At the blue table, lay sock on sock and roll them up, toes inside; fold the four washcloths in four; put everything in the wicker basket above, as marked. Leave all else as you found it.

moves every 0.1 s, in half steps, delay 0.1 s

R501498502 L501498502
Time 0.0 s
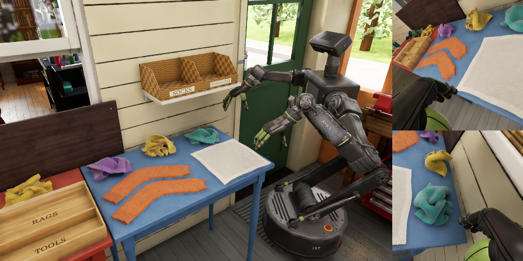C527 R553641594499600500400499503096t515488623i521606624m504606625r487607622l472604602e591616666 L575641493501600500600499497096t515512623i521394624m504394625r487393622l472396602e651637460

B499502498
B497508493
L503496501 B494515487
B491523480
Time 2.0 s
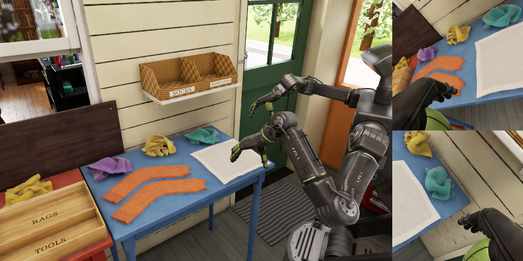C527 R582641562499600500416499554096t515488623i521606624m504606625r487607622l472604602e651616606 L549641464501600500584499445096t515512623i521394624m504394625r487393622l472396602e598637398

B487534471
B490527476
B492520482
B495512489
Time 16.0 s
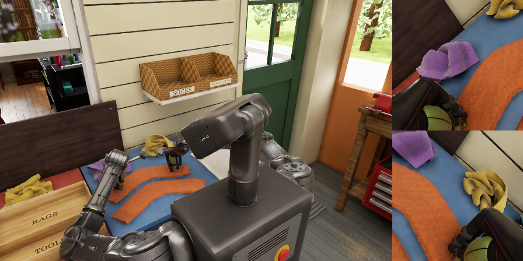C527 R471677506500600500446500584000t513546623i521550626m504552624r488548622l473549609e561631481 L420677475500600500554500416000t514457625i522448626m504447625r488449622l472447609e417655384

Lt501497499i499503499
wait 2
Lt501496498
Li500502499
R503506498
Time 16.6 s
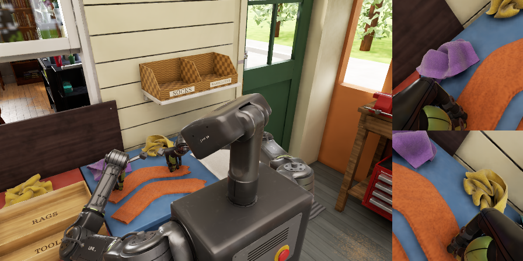C527 R471678506500600501446499584000t512549622i522547625m503552624r488547622l473549609e561632481 L420677475500600500554500416000t514458624i521449626m504448625r488449622l472447609e417655383

Lt501495498i500502499
L502498499
L502500499
L502502499
Lt501495498
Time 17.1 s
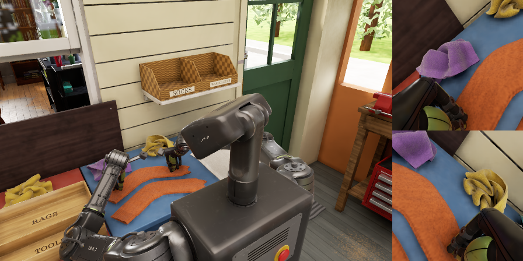C527 R471678506500600501446499584000t512549622i522547625m503552624r488547622l473549609e561632481 L420678475500600500554500416000t514459624i521451625m504448625r488449622l472447609e417655383

Lt501494498r500502500l501501500
Lt502484494i499507497m500503499r500504500l501504500
Lt504473488i499513494m500506497
Lt505468485i498515493m500507497
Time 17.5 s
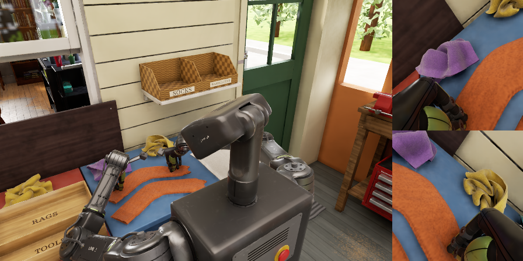C527 R471678506500600501446499584000t512549622i522547625m503552624r488547622l473549609e561632481 L420678475500600500554500416000t513458624i521451625m504448625r488451622l472449609e417655383

R503502498t506519490i498488494m501496498r500502500l499503501 Lt505475488i497508496m500503497r500498500l499498501
R505498497497500499500t504498499i500504500m500507500r499510501l497514502 L500494500t503500499i498494501m500493501r499486502l497488502
R505494497t504478503i501525502m500521502r499526501l498527501 L500492500498500501500t503523504i501476503m500484501r499475502l498477501
R505488497t503468503i501527502m499523502r499527500l501527499 L502492499t502536504i502470502m501477501r499469501l500476500
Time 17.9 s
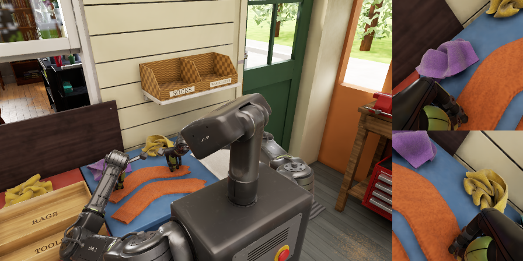C527 R471678506500600500446500584000t510548622i519548624m503555624r487551622l471554611e562632481 L420678475500600500554500416000t512449621i521453624m503444625r487448623l471447610e417655383

R502488496t503472503i500524500m501519500r501519499l502517498 L502494499i501473501m501482499r501482498l502481498
Rt501484500i500516498m502511499r501509499l502508498 Lt501517500i498486499m501490499
Ri501507499m501503499r501504499 Lr501499498l501494499
Ri500502500
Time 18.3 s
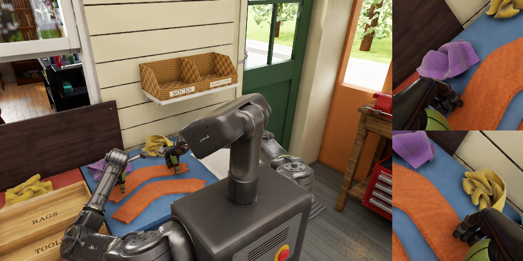C527 R472676505500600499446500584047t515517625i521578625m504579625r487578622l472580609e562631481 L420677475500600499554500416046t514484625i522423626m504422625r487421622l472421609e417654384

Lr500499500
hold
Ri500499500
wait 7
R502500499 L501500497
R502506499 L501506497
R502510499 L501510497
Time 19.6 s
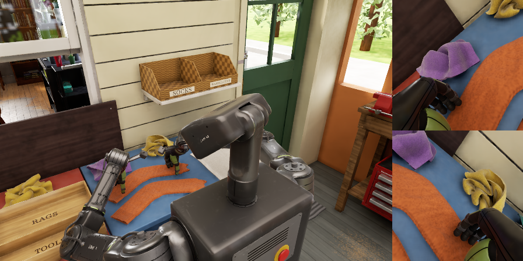C527 R472677505500600499446500584050t515514624i521579625m504580625r488580621l472582609e562631481 L420677475500600500554500416050t515486625i521421625m504421625r488420622l472418609e417655384

R499510498 L501512497502500499500
R501512497m500500501 L499510498
R501510497499498498500 L499512498
L499510498
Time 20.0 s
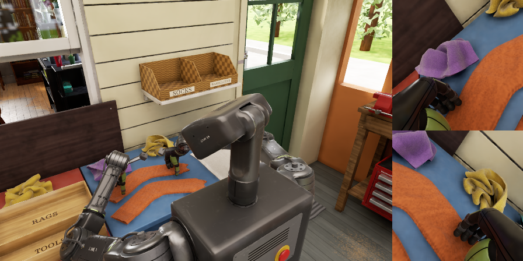C527 R471678506499600500446499584050t515514624i521579625m504579625r488580621l472582609e562632481 L420678475500600501554500416050t515486625i521421625m504421625r488420622l472418609e417655383

Li501500500
Ri501501501m501501501 L501508497
hold
R502508496i501502501 L502506499
Rm500502501
R501508497i501503500
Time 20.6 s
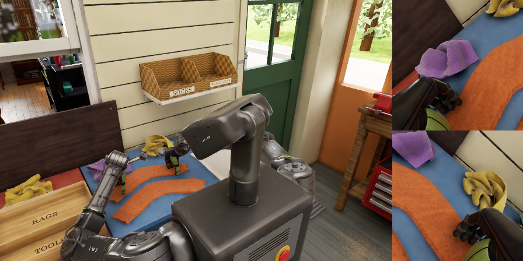C527 R471677506499600501445499584049t515514624i521578626m504578625r488580621l472582609e562632481 L420678475500600500554500416050t515486625i521421625m504421625r488420622l472418609e417655383

Rm500502501
Ri500503500 Lt501500499
hold
Rm500503501
L501506497
Lt500500501i499500500m499499501
Rt500505500i500495500m500496500r500495500l500494500 Lt500495501i500505500m500505500r500505500l500505500
R502506496m500495500
Rt500505500i500495500m500495500r500495500l500494500 Li500505500m500505500r500505500l500505500
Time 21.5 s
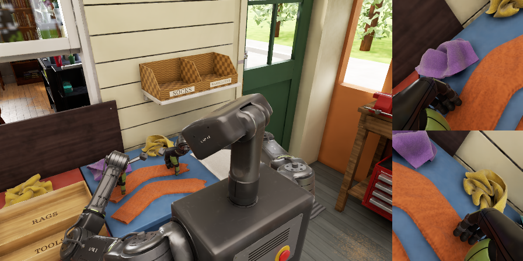C527 R471677506499600501445499584048t515515624i521579626m504578625r488579621l472580609e562632481 L420678475500600501554501416049t515486624i521422625m504422625r488421622l472419609e417655383

Rt500504500i500495500m500495500r500495500l500494500 Lt500495500i500505500m500505500r500505500l501505500
R502508496t500504500i500494500m500495500r500495500l500494500 Lt500495500i500505500m500505500r500505500l501505500
Rt500504500m500495500r500495500l500495500 Lt500495500i500505500m500505500r500505500l500505500
Rt500504500i500494500m500495500r500495500l500495500 L499504498t500494500i500505500m500505500r500505500l500505500
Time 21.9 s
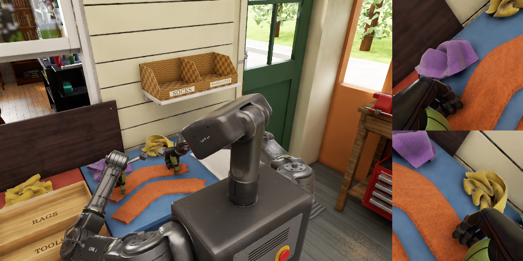C527 R471677506499600500445499584036t515521625i521573626m504571625r488572621l472571609e562632481 L420678475500600500554500416040t515483625i521428625m504429625r488428622l473426609e417655383

Rt500505500i500494500m500496500r500495500l500495500 Lt500494500i500505500m500505500r500505500l500505500
Rt500505500i500494500m500496500r500495500l500495500 L502506499t500494500i500505500m500505500r500505500l500505500
Rt500505500i500494500m500496500r500495500l500495500 Lt500493500i500505500m500505500r500505500l500505500
Rt500505500i500494500m500496501r500495500l500495500 L501506497t501493500i500505500m500505500r500505500l500505500
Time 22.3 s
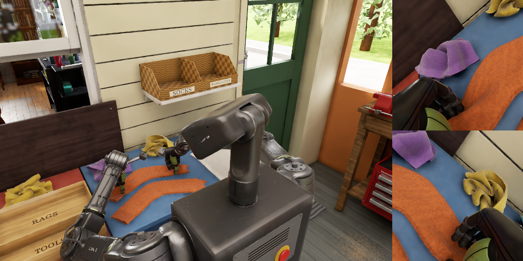C527 R471677506499600500445499584025t515526625i521568626m504566625r488565621l472565609e562632481 L420678475500600500554500416030t514479625i521434625m504435625r488435622l472433609e417655383

Rt500505500i500493500m500496501r500495500l500495500 Lt501492500i500505500m500505500r500505500l500505500
R502508496t499505500i500493500m500495500r500495500l500495500 Lt501492499i500506500m500505500r500505500l500505500
Rt499505500i500493500m500494500r500495500l501495500 Lt501492499i500506500m500505500r500505500l500505500
Rt500505500i500493500m500494500r500495500l501495500 Lt500493500i500506500m500505500r500505500l500505500
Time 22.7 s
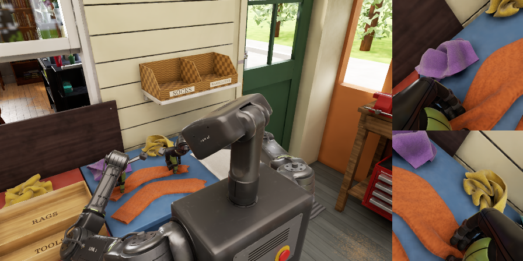C527 R471677506499600500445499584012t515533625i521560626m504559625r488558622l472558609e562631481 L420678475500600500554500416014t515471625i521441626m504442625r488442622l472440609e417655383

Rt500506500i500492499m500495500r500495500l500495500 Lt500495500i500506500m500505500r500505500l500506500
Rt500506500i500492499m500494500r500495500l500495500 L501504497t500494500i500506500m500505500r500506500l500506500
Rt500506500i500493499m500494500r500495500l500495500 L501506497t500493500i500507499m500506500r500506500l501506500
Rt500508499i500496499m500494500r500495500 Lt500493499i500506498m500506499r500505500l501505500
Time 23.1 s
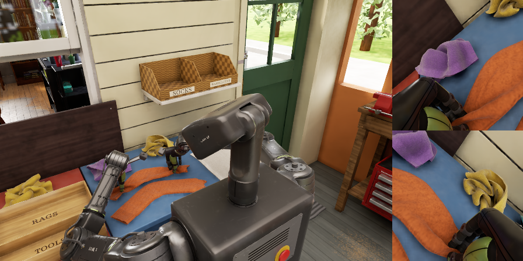C527 R471677506499600500445500584000t515537625i522553626m504552626r488552622l472551609e562631481 L420678475500600500554500416003t515466625i521448626m504448626r488449622l472447609e417655383

Rt501507499i499496499m500499500r500496500 Lt501491497i499506498m500503498
R502508496t502517494i498490496m500496498 Lt502478492i498512495m500506496
Rt503529488i498483493m501493496 Lt504468486i498518492m501509495
Rt505536482i498479490m501490494 Lt504465484i498520491m501510495
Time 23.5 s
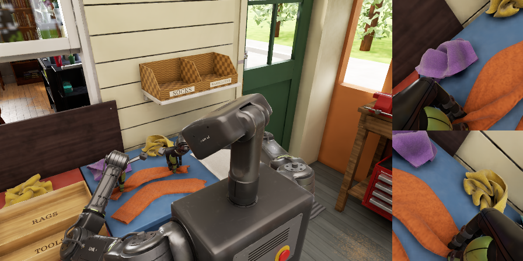C527 R471677506500600500445500584000t514538626i521552626m504551626r488547622l472549609e562631481 L420678475500600500554500416000t514464625i520449626m504450625r487452622l473451609e417655383

R502506496m501490495
hold
hold
R502508496
hold
hold
hold
hold
hold
hold
R502506496
hold
hold
R502508496
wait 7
R502502496 L502500499
R502496496 L501494497
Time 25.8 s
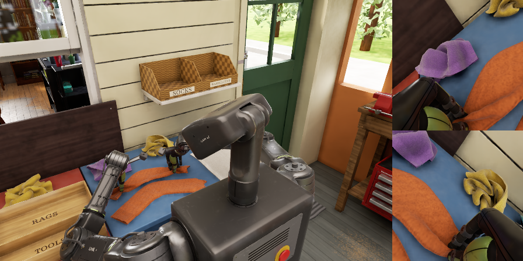C527 R471677506500600500445500584000t514539625i521552626m505551626r488547622l472549609e562631481 L420678475500600500554500416000t515464625i522450626m503450626r487452622l473451609e417655383

R502486496 L501484497
R502474496500502500500 L501472497
R504466495 L502464496
R505464492i498479491 L506462494
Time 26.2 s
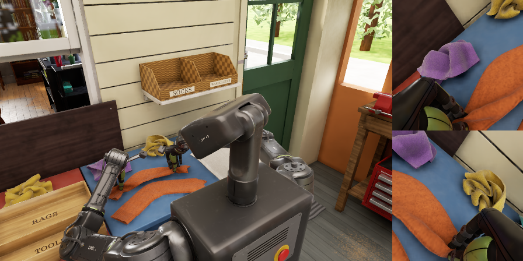C527 R472675506500600500446501584000t514539625i521552626m505551626r488547622l472549609e562630481 L420676475500600500554500416000t515464625i522450626m503450626r487452622l473451609e417654384

R507464488 L506464491
R509468485 L509468487498500501500
R518472477501500497500 L512472478
R523476469 L517476470
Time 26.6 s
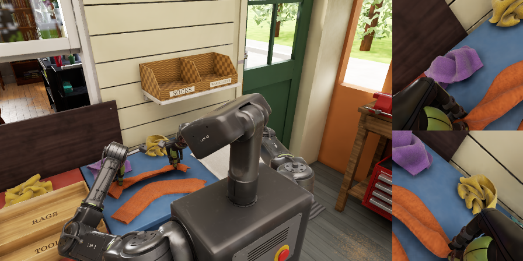C527 R473668503500600500446500584000t514539625i521552626m505551626r488547622l472549609e563627481 L421668473500600500554500416000t515464625i522450626m503450626r487452622l473451609e416651385

R526480462 L520480464
R526486459 L521486463
R526490462 L522492464
R522496464 L522498467
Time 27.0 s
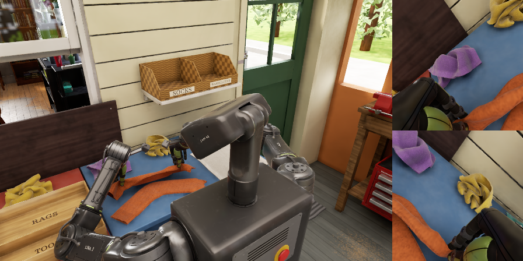C527 R479663495501600500446500584000t514539625i521552626m505551626r488547622l472549609e569625482 L425664465500600500554500416000t515464625i522450626m503450626r487452622l473451609e414652381

R522498464 L520498468
R521500463 L520498468
R524500463 L522500467
R524502463 L522502467
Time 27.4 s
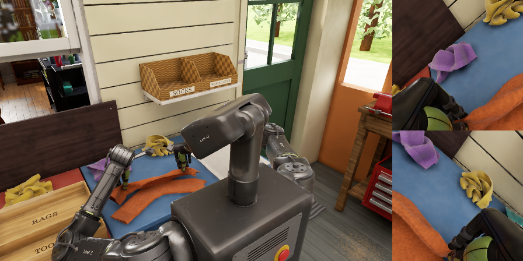C527 R483663488501600500446500584000t514539625i521552626m505551626r488547622l472549609e571625482 L429664459500600500554500416000t515464625i522450626m503450626r487452622l473451609e414654379

R522502464 L520502468
R521502465 L518504469e494504483
R519502471 L514502474
R515502476 L513502480
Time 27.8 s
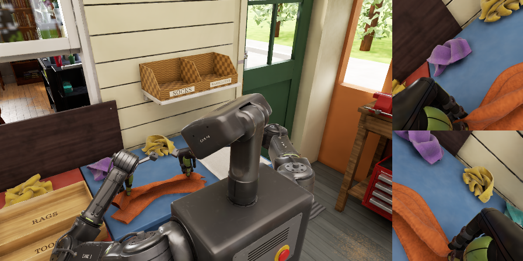C527 R488664481501600500446500584000t514539625i521552626m505551626r488547622l472549609e574625481 L434665452500600500554500416000t515464625i522450626m503450626r487452622l473451609e413656376

R510502482 L510502486
R507502488 L505502490
L503500493
hold
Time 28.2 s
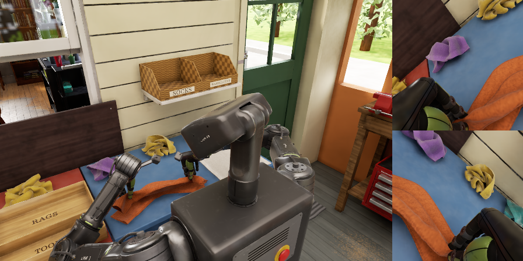C527 R490665477501600500446500584000t514539625i521552626m505551626r488547622l472549609e576626481 L436666449500600499554500416000t515464625i522450626m503450626r487452622l473451609e413657374

hold
hold
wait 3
R500494500 L500494500
R500488500 L500488500
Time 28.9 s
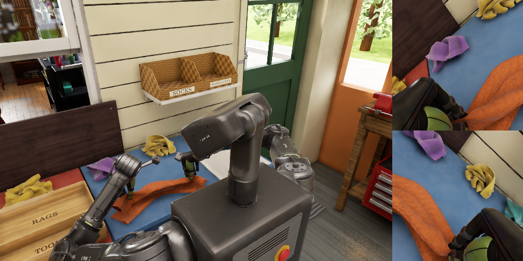C527 R490665477501600500446501584000t514539625i521552626m505551626r488547622l472549609e576626481 L436666449500600499554500416000t515464625i522450626m503450626r487452622l473451609e413657374

R498482501 L499482503
R496476505 L498478504e491480508
R495472510 L495474508503502501500e482464505
R493472512 L493472512e479458504
